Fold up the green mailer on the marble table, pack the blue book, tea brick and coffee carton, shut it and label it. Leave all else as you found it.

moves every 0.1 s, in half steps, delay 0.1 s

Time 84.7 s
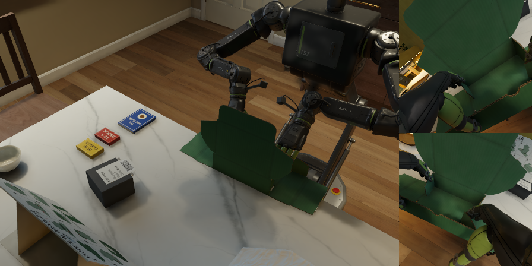C540 R539729516530594484444504417096t515488623i521606624m504607626r488607622l472604603e511702614 L569727481484597482556524579095t516506624i521396625m504396625r488396622l472398603e658679471

R492468498 Lm498524502
R490470500498500502500t500502501i500497501m500497500r500498500l500499500
R482476509496502506500
R469488521492504510500
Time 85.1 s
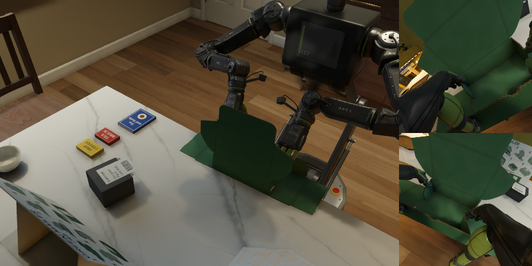C540 R537722517529594482444502417096t515488623i521603625m504605626r488605622l472602604e509698614 L569727481484597482556524579095t515506624i521396625m504396625r488396622l472398603e658679472

R457502535488506516500
R447514546483508522500
R438520552481510525500
R440524552479510527500
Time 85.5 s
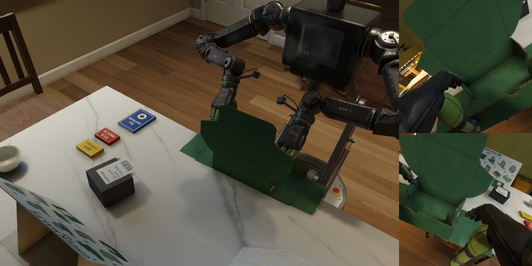C540 R526723526514595471440485421096t515490624i521601626m504604626r488605622l473599605e508695627 L569727481484597482556524579095t515506624i521396625m503396625r488396622l472398603e658679472

R446526550477510529500
R459528545477510529500 Lt501499500m500524501
R469532539479510527500e526496559
R479534533479510527500
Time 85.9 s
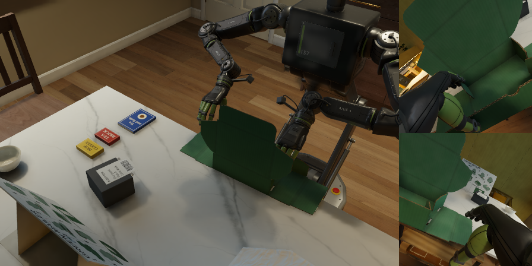C540 R514729536491589455441459431096t515490624i521601626m504604626r488605622l473599605e513691648 L569727481484597482556524579095t515506624i521396625m504396625r488396622l472398603e658679471

R489536526479510529500
R499536522477510529500
R507538518477510529500
R514540514479510529500e566558514
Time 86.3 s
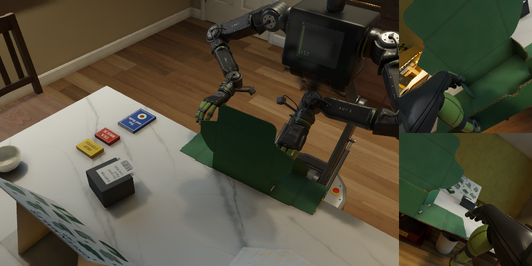C540 R511736543470576443447436444096t515490624i521601626m504604626r488605622l473599605e522697656 L569727480484597482556524579095t516507624i521396625m504396625r488396622l472398603e658679471

R514542512479510529500e562556504
R514542514477510529500e558552498
R516542514477510529500e552548490
R514542510479510529500 Lt500499500
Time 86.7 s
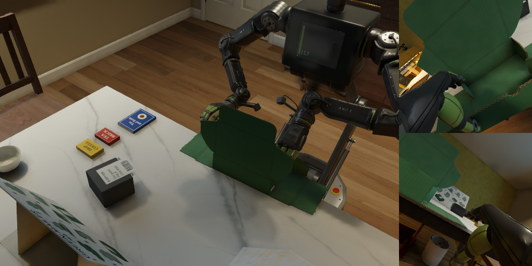C540 R514745547450557435460418459096t515490624i521601626m504604626r488605622l473599605e536709658 L569727480484597482556524579095t516507624i521396625m504396625r488396622l472398603e658679471

R510546504483508526500
R504550496487506518500
R496556486494502508500 Lt499499500m499524502
R490552484
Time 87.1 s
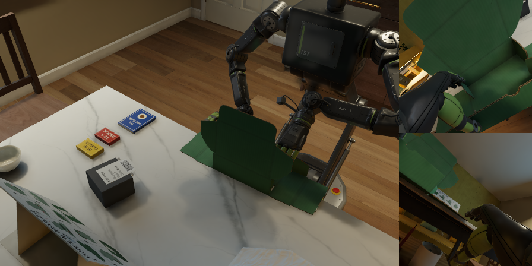C540 R515755548439540432472408472096t515490624i521601626m504604626r488605622l473599605e544719653 L569727480484597482556524579095t516507623i521396625m504396625r488396622l472398603e658679471

R492528488
R498508494
Lm499523502
hold
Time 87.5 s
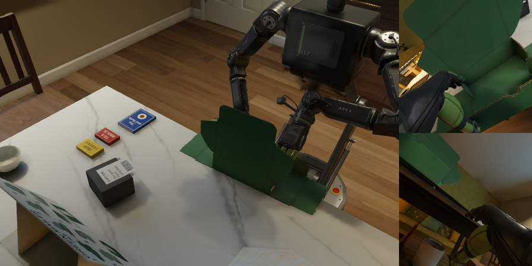C540 R514761546439540432472408472096t515490624i521601626m504604626r488605622l473599605e545722648 L569727480484597482556524579095t515507623i521396625m504396625r488396622l472398603e658679471

hold
R498500498500500502500
R498502496
R498502492
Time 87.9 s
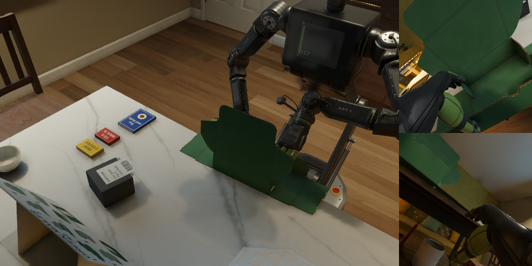C540 R514761546438539432473408472096t515490624i521601626m504604626r488605622l473599605e545722648 L569727481484597482556524579096t515507623i521396625m504396625r488396622l472398603e658679471

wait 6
Lt500498500
Lm500523503
hold
Lt501499501
hold
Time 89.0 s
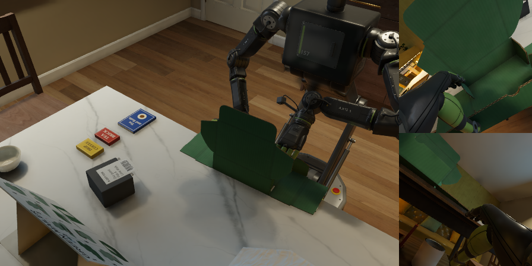C540 R514761546438539432473408472096t515490624i521601626m504604626r488605622l473599605e545722647 L569726481484597482556524579095t515507623i521396625m504396626r488396622l472398603e658679471

hold
Lm500523502
hold
hold
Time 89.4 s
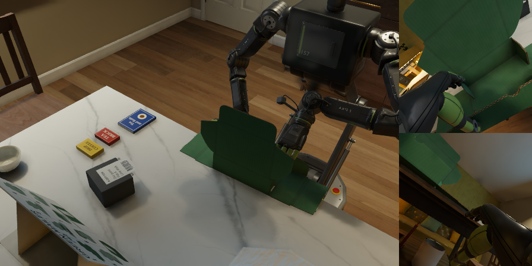C540 R514761546438539432473408472096t515490624i521601626m504604626r488605622l473599605e545722647 L569726481484597482556524580095t516507624i521396625m504396626r488396622l472398603e658679471

Lt500499500
hold
Lt500498500
Lm500523501
hold
hold
Lt499498500
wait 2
Lt499498501
Lm499522502
hold
Lm499522502
Lt500498500
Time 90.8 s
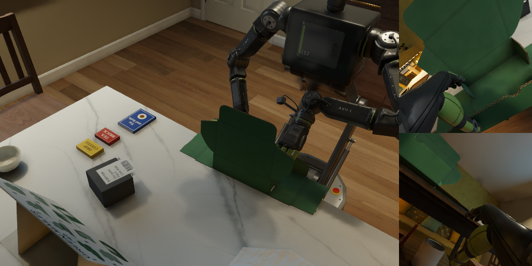C540 R514761546438539432473408472096t515490624i521601626m504604626r488605622l473599605e545722647 L569726480484597482556524580095t515507624i521396625m504396625r488396622l472398603e658679471

hold
hold
hold
Lt500499500
hold
hold
hold
Lt500498500m500522502
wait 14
Lt499498501
hold
hold
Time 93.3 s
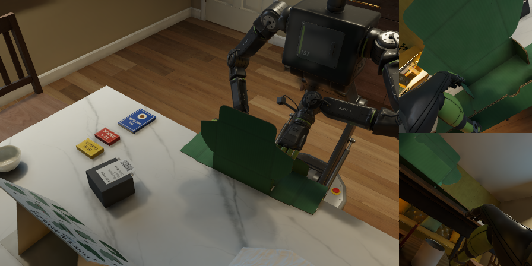C540 R514761546438539432473408472096t515490624i521601626m504604626r488605622l473599605e545722647 L569727480484597482556524580095t515507623i521396625m504396625r488396622l472398603e658679471

hold
hold
Lm500521502
Lt500498500
hold
hold
Lm499521502
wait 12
Lm500522502
hold
hold
hold
Lt500499500
hold
hold
hold
hold
Lt500498501
hold
hold
hold
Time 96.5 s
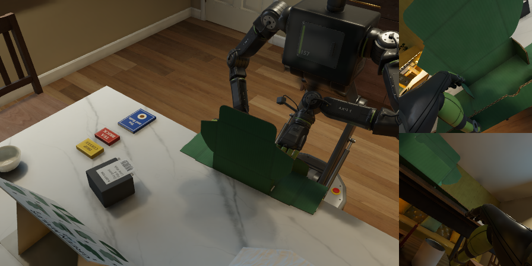C540 R514761546438539432473408472096t515490624i521601626m504604626r488605622l473599605e545722647 L569727481484597482556524580095t515507624i521396625m504396625r488396622l472398603e658679471

Lt500498500
hold
Lt500499500
hold
hold
hold
hold
hold
Lm500521502
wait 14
R489496480 Lm499521503
R479490463502500498500t500502501r500499500l499503499
R483470471504496496500t500501501m500499500
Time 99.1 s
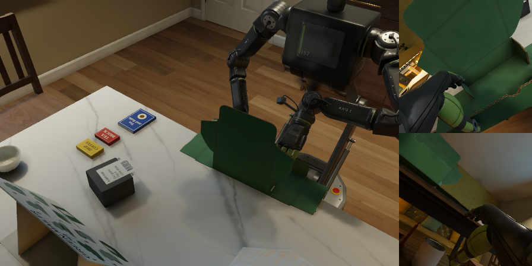C540 R513761544438539432473408472096t515490624i521601626m504604626r488605622l473599605e545722646 L569727481484597482556524580096t515507624i521396625m504396625r488396622l472398603e658679471

R492448490506490494500t500502501m500501500r500498500l499502499
R500438500508488492500t500506501i500499500m500499500
R506436500510488488500t500511503i500497501m500498500r500497500l500499501 Lm500521502
R512434496514488488500t500516502i500494501m500496500r500498500
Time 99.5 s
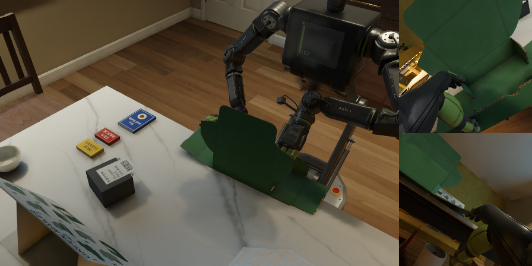C540 R511751541444545430470411466094t515493625i521600626m504603626r488603622l472602604e540718650 L569726481484597482556524580095t515507624i521396625m504396625r488396622l472398603e658679471

R516434492516486488500t500514502i500496501m500497500r500497500l500497501
R520436489514486488500t500518501i500494501m500495500
R524440487514486488500t500510500r500497500l500499501
R531444481516486490500t500509499i500496500m500496500e462466501
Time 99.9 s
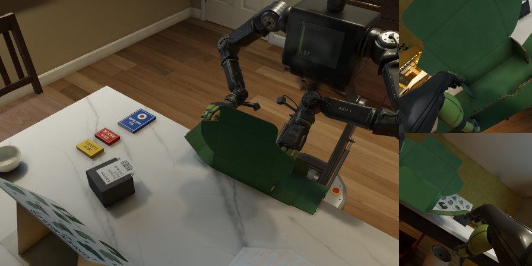C540 R515738540456557431466418454070t515510627i520592628m504598626r488600622l472597606e534709657 L569726480484597482555524580095t515507624i521396625m503396625r488396622l472398603e658679471

R537450475518488491500t500501499i501500499m500498500r500497500l500501500e460474487
R541456473518488491500t500504499i501498499m500497500
R541462471516486490500t500500499i501500499m500497500r500497500l500498501
R545472465514486492500t500495499i501503499m500498500
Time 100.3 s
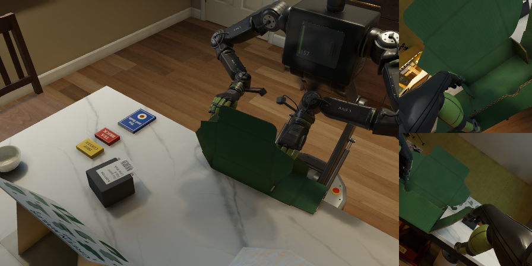C540 R523727536467569435465427441058t515518626i520586628m504594626r488597622l472597606e526703655 L569726481484597482556524580095t515507624i521396625m504396625r488396622l472398603e658679471

R541482465514486494500t499485499i500503498m500496500r500494500l500496502 Lt500499500
R515490478518484493500t500482499i500507499m500501500r500499500l500499500
R480496497522484491500t500488499i500504499m501501500r500499500l500499500
R448502510528484491500l500501500
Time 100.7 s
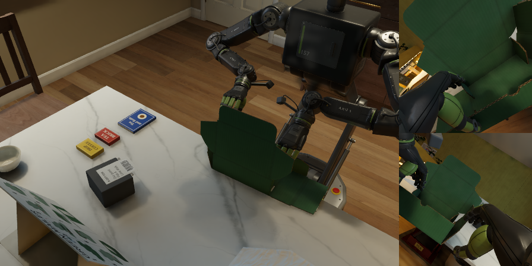C540 R531722531478577440469437429067t515507625i521589626m503589626r488592622l473593608e520702648 L569727480484597482556524580095t516507624i521396625m504396625r488396622l472398603e658679471

R427506516530484491500m501502499l500499501
R424502504532484491500
R432498488530484491500l500499500 Lt499499500
R443496478526482493500i498498500m501503500l500501500 Lm500522501
